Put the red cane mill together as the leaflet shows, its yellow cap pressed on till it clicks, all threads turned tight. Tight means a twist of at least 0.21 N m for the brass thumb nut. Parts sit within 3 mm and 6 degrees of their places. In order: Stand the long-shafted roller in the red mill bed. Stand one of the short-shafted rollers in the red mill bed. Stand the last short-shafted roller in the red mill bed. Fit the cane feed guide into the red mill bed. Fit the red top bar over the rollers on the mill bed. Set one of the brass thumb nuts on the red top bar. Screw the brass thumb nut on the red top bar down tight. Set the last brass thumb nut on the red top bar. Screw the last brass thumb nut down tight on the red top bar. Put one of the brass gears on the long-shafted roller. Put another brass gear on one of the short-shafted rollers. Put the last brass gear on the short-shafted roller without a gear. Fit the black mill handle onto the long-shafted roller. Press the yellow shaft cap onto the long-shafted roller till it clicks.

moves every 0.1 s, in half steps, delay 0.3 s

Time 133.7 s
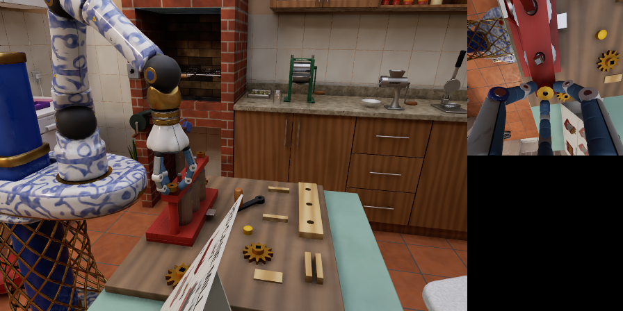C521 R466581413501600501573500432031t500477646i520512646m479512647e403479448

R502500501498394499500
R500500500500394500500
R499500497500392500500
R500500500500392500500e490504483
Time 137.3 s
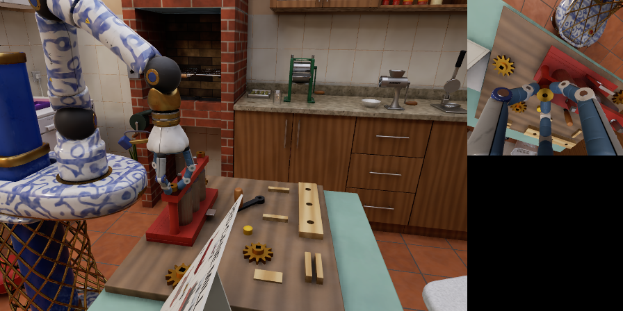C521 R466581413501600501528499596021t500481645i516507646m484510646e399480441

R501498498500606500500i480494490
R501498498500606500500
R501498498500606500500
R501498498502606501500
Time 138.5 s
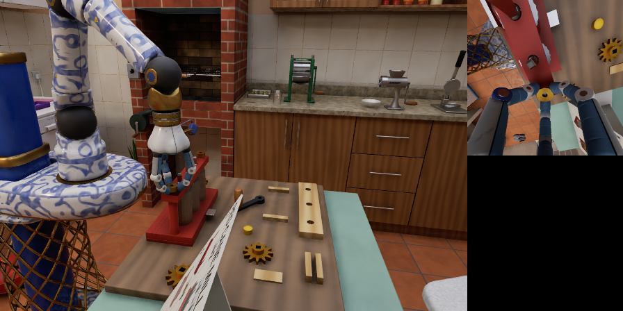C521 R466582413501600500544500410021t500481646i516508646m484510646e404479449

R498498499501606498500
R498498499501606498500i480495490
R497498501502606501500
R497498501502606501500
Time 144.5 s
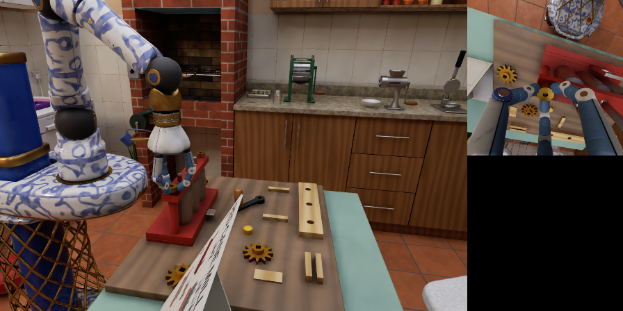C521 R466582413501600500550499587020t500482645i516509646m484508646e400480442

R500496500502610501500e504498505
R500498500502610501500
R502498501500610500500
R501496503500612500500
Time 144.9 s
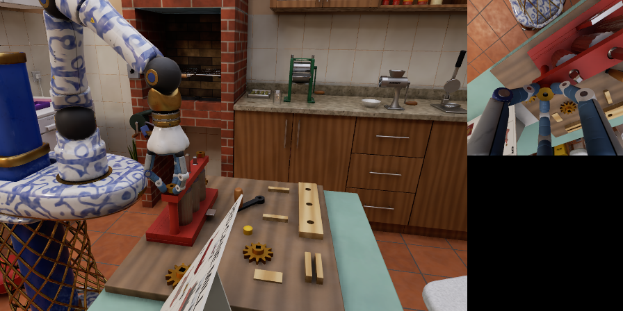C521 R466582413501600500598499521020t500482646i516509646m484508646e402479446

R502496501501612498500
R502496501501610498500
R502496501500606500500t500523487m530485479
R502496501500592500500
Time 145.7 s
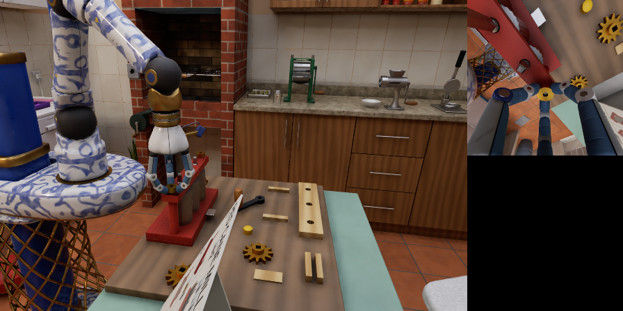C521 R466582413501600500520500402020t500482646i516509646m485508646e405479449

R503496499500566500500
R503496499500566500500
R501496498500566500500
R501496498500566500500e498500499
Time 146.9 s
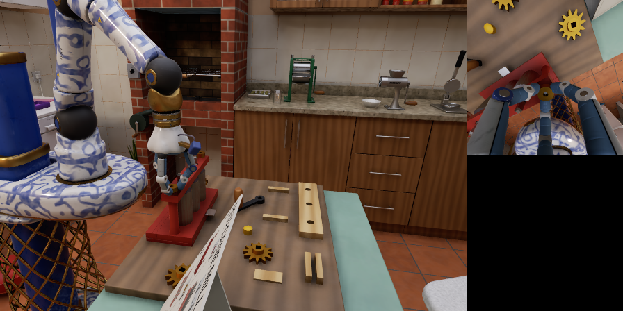C521 R466582413501600501403501474020t500482646i517508646m485509646e406479452

R500500500500494500500i467487477m525481481
Ri465489477m524478481
hold
Rm526479479
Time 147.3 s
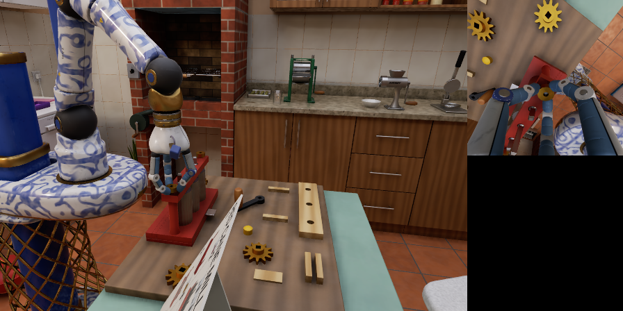C521 R466582413501600501401501517020t500483646i518505646m488513646e407479453

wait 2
R499500502500510500500t501523487i467489478m526478479
R499500502500524500500
R499500502500532500500
R499500502500532500500t501523487i466490478m525476479
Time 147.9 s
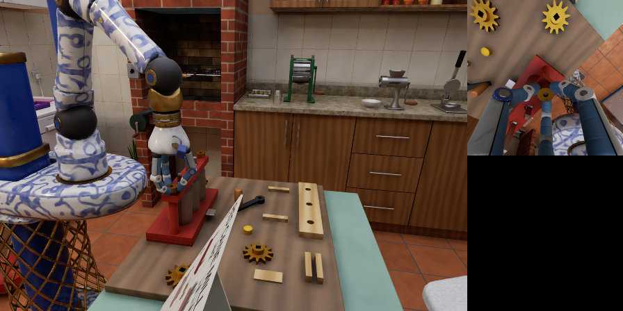C521 R466582413501600501400501503020t500482646i517507646m486511646e407479453

R501498503500522500500t501523487i465492477
Rt501523487i465494478m523474479
hold
Rt501522487i464495477m523473478
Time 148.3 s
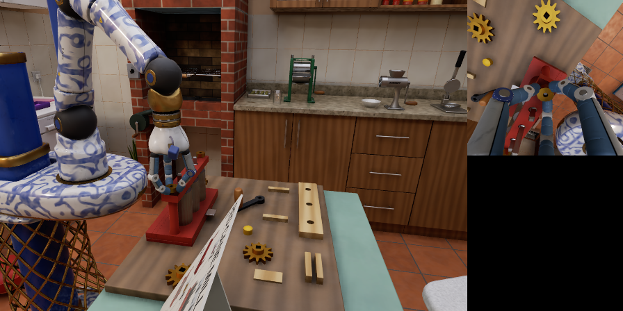C521 R466582413501600501403501523019t500483645i517505646m487512646e407479453

R501500503500502500500
R501500503500512500500t501522487i464496477m523472478
R499498504500522500500
R499498504500520500500t501522487i463496477m522471478
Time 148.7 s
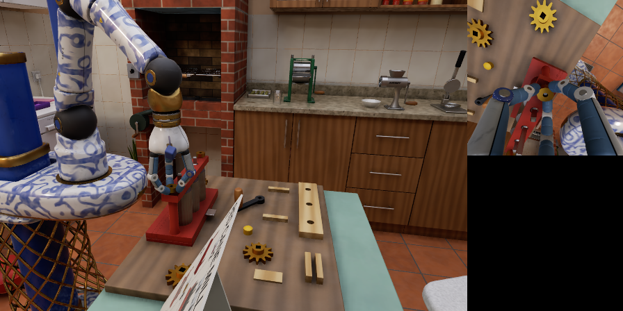C521 R466582413501600501404501526019t500483645i517505646m487512646e407479453

Rt501522487i463497477
Rt501522487m522470478
Rt501522487
Rt501519490i467493479m523476480
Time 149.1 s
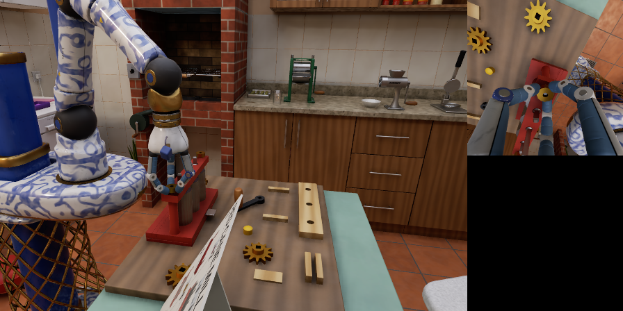C521 R466582413501600500407501536019t500483645i517505646m487512646e408479453

Rt500508496i487496494m510490494
R501496503t500499500i500501500m500501500
R501494503i500501500m499501500
R501492503500500500500t500499500i500502500m498501500
R504482501500486500500t500499500i500502500m498500500
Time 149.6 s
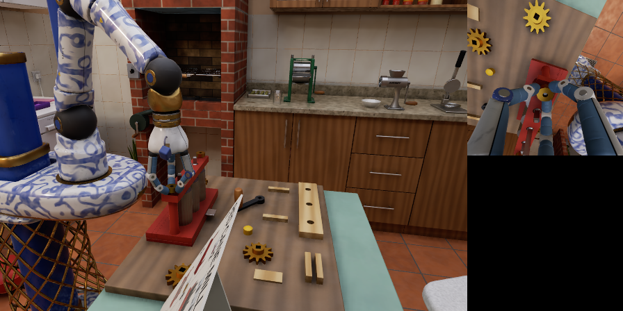C521 R466582413501600500407501537020t500482646i517505646m486511646e408479453

R511470498500468500500t500496500i502503499m496502500
R526474494500448500500t500489500i507508499m490504500
R544488489500432500500i507508500m490503500
R553504486500426500500m492502500
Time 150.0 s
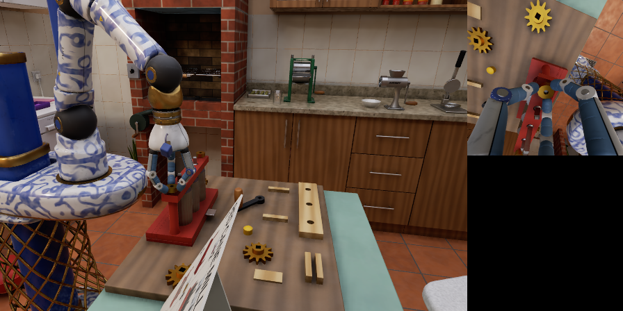C521 R467580414501600501406501533026t500480646i521507647m485513646e407478454

R553512486500424500500
R552518487498424499500m498500500
R552522487498424499500e533526462
R551524486498424499500e533528459
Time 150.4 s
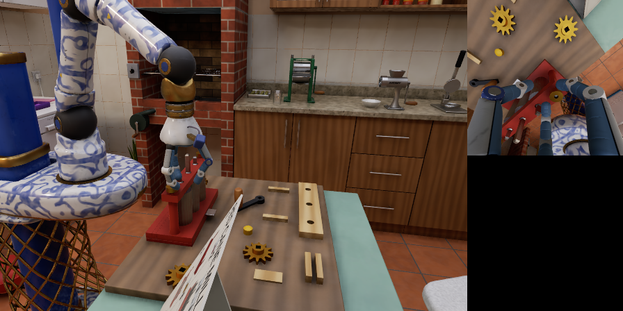C521 R475577411500600501401501487044t500469646i527514646m475516647e412481450

R551524486498424499500e532530464
R550526488498424499500
R548528490500424500500
R547528488500424500500
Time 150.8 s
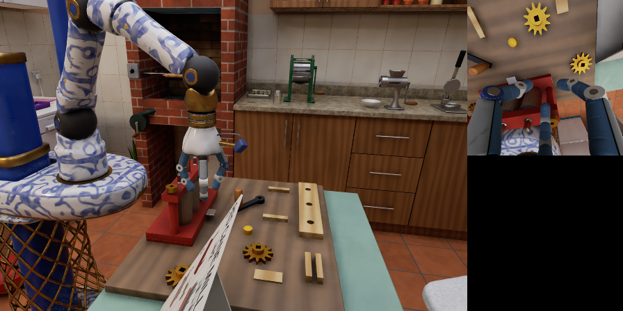C521 R486582409500600501425500434046t500469646i527515646m473516647e420487442

R547528488501424498500
R547530488499424497500
R547532488498424499500
R547532488500424500500
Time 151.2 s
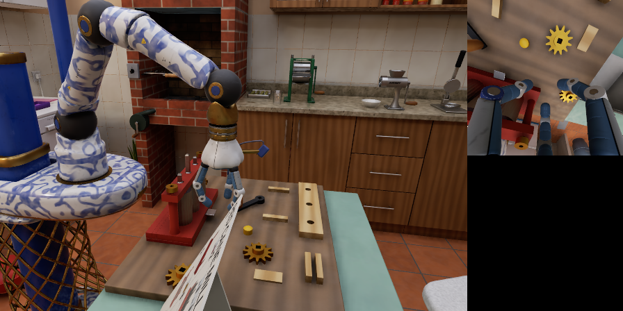C521 R497588406499600500473500404046t500469646i527515646m473516647e428495435

R547532488500424500500e530552467
R544534489498424499500
R540536491499426497500
R531536494501440498500
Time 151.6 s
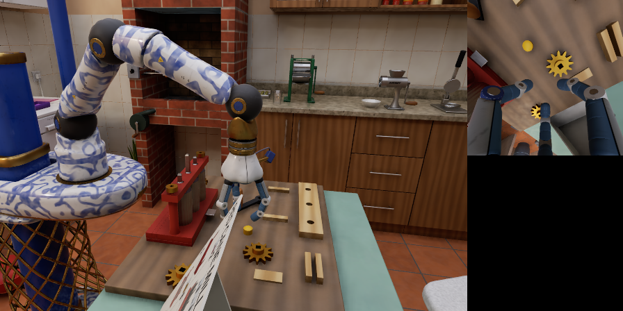C521 R508594404499600500531501405046t500469646i527515646m473516647e435505429

R518532495500460500500
R508522498498480499500
R502512501
hold
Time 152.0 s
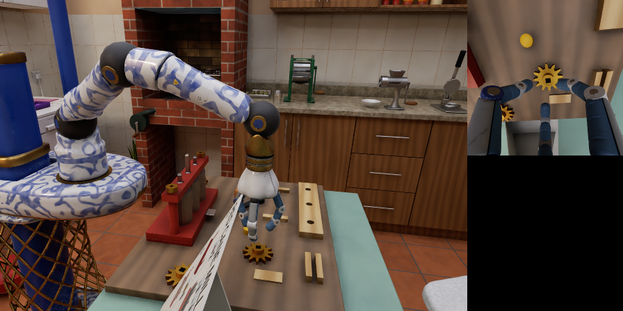C521 R516602402500600501575501434046t500469646i527515646m473516647e442516423

hold
hold
hold
R498512499t500503500i497499500m504497500
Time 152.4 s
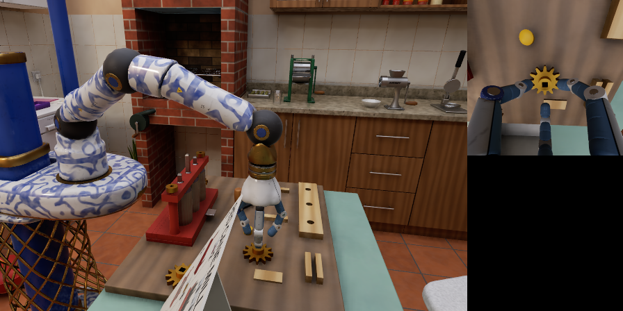C521 R517606401500600500580500441046t500469646i527515646m473516647e443518423

R498526499i496498500
R498532499t500503501m504497500
R500532500t500503501i496498500m504497500
R500524500t500504500i496498500m504498500
R500514500t500505500m504498500
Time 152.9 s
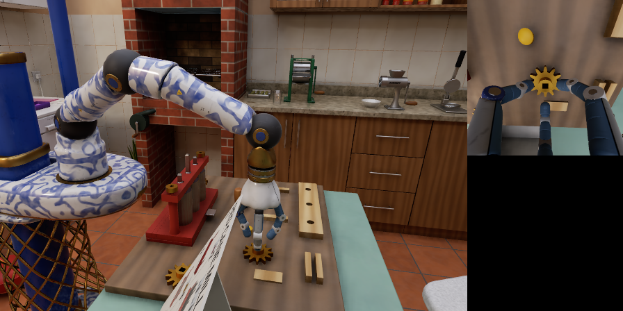C521 R517608401500600500580500440042t500471646i525514646m476514647e443519422

Rt500505500i496498500m505498500
Rt500505500i496498500m504498500
Rt500505500m504497500
Rt500505500i496498500m500499500
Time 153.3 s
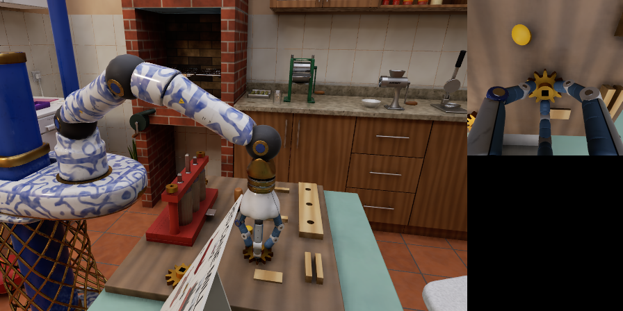C521 R517614401500600500580500440032t500475647i521512646m480512647e444521422

Rt500501499i499499499m502499499
Rt500506497i492495496m509495495
Rt500511494i486492492m516491491
R500500500i487493494m514492493
R500496500t500510496
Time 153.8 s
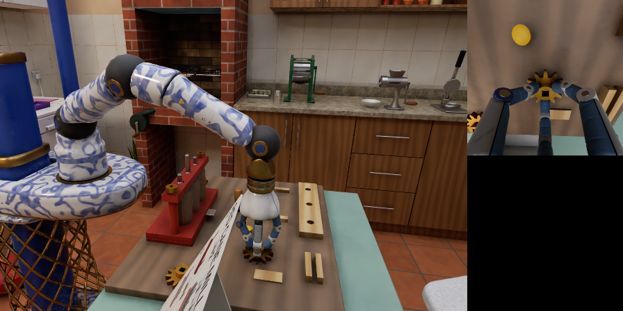C521 R517614401500600500580500440025t500480647i518511647m482510647e444521422

R496474502500494500500
R493448507500484500500
R478424521500466500500
R461408536500450500500t500511495i486492493m515491492e448430508
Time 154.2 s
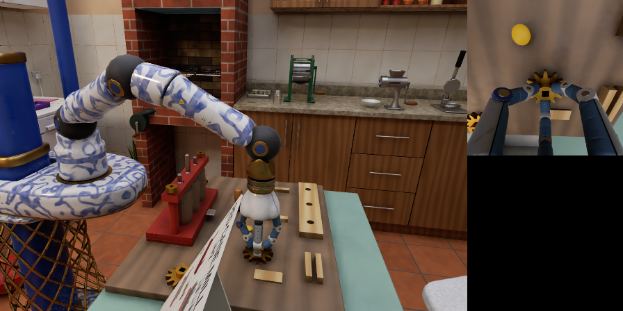C521 R517613401500600500581500441022t500481646i517510646m484510646e444521422

R445404547502442501500t500512494i484491491m517490491e434424511
R439408553502438501500t500514493i482490490m519489489e431426518
R437414556501438503500e430428524
R435416559501438503500m518489490
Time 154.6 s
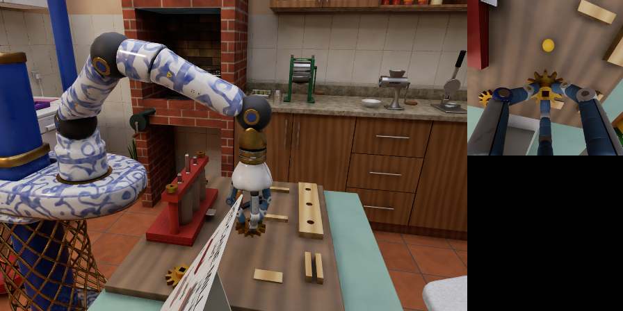C521 R511596407501600500594499467022t500481646i517510646m484509646e437510423

R432420563502438501500
R430424563502440501500
R427426567501440503500
R426432568501438503500
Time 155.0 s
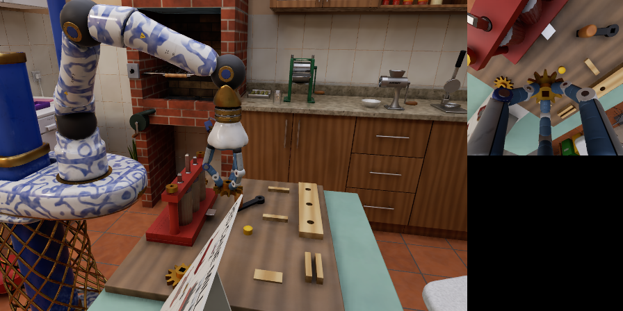C521 R497578419501600499599499513021t500482646i517510646m484509646e421494429

R425442567502440501500
R430458563503446502500e438464591
R447488549502458504500e462480569
R469516527501472503500
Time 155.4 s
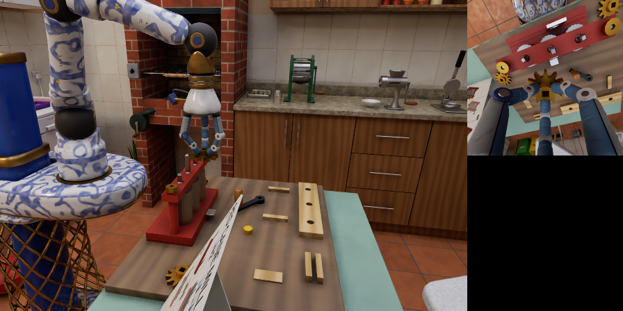C521 R481563434501600499583500556021t500482646i517510646m484509646e404481442

R486522513502486501500
R497516505
R500508500
R500502500
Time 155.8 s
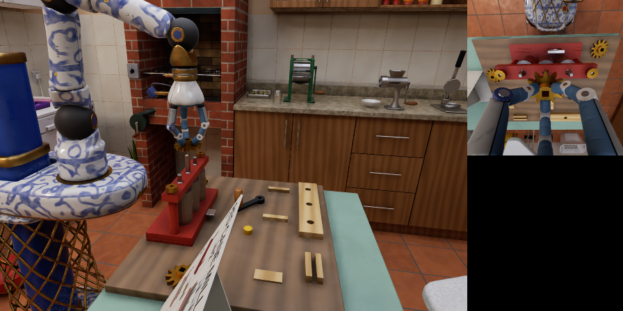C521 R471563442500600499565500576021t500482646i517510646m484509646e395476458

R500500500
hold
hold
hold
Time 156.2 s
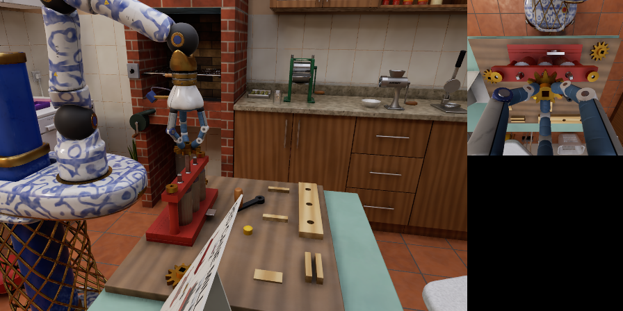C521 R471564443500600500564500577021t500482646i517510646m484509646e395476457

hold
R498502499
R498506499
R499508497
R499508497
R500510500
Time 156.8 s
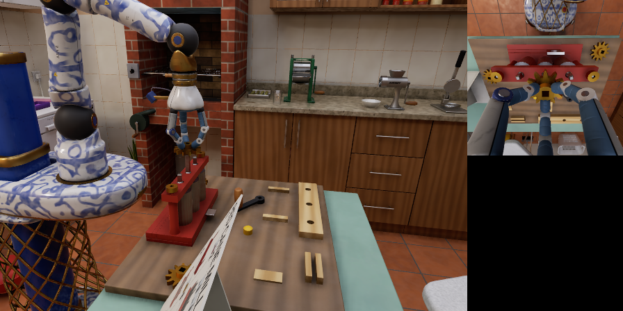C521 R471565442500600500564500577021t500482646i517510646m484509646e395476457

R499510502
R500510500
R500508500
R500508500
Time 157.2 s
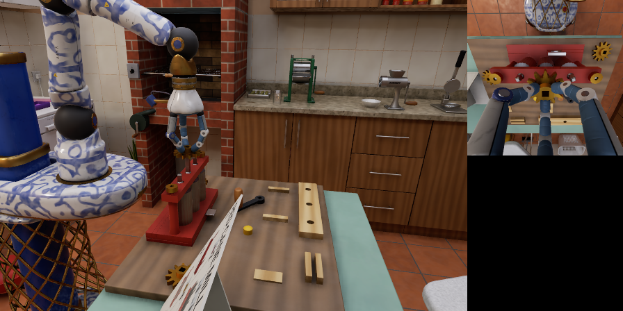C521 R471567442500600500564500577021t500482646i517510646m484509646e396476455

R500510500
R500510500
R500510500
R500508500498498499500
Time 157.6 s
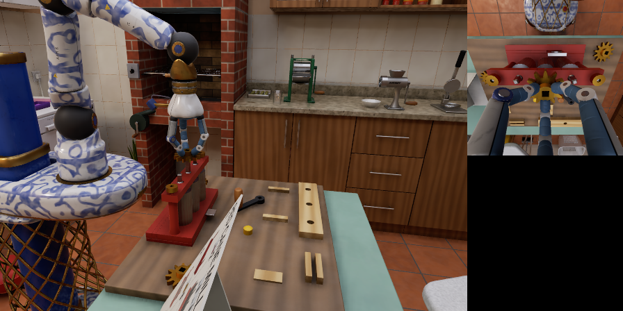C521 R471570442500600500564500577021t500482646i517510646m484509646e396476453

R500508500
R500510500
R500510500
R498510499
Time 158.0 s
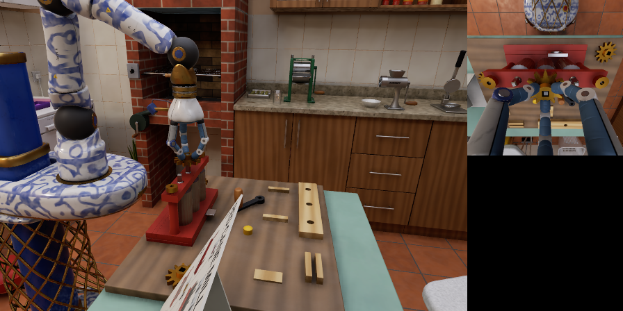C521 R471572442500600500564500577021t500482646i517510646m484509646e397477452

R498510499
R500508500
R500508500
R500510500
